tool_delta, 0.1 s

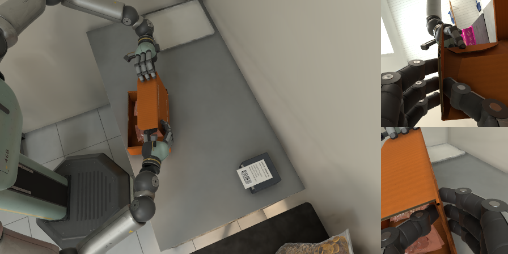R -104 978 396, 14 32 94, 99 -6 -13, 2, tips 0 -14 144, 23 2 142, 0 6 145, -23 9 147. L -153 939 576, 14 -2 -99, 36 93 3, 0, tips 0 4 142, 23 -12 146, 0 -10 145, -23 -8 145. Base. Camera 1929, 0 93 37, 100 0 0

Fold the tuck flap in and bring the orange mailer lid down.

R500500500500501501498t500524488i500482487m500487494r500481490 L500505500502500519500t500475483i500522489m500514494r500511494 B500500500
